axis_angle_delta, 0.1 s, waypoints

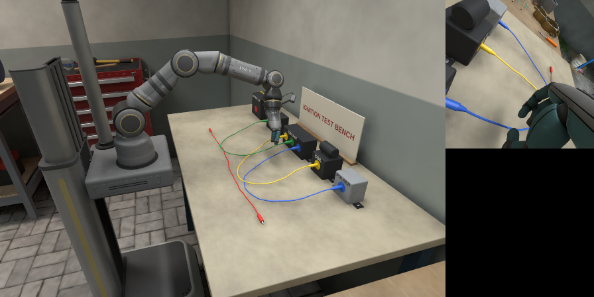R 553 -107 78, 6 11 -99, -36 -93 -13, 10, tips 15 23 91, 15 55 91, 5 36 62. Base. Camera 153 -922 535, 21 85 -47, 97 -26 -3

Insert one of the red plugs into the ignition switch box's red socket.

position: -5.3 -7.6 -0.7; rotation: -0.13 0.00 -0.99 22.1; gripper: 1.0; thumb: 0.1 -0.1 0.0; index: 0.0 0.0 0.0; middle: 0.0 0.0 -0.1
base: 0.0 0.0 0.0
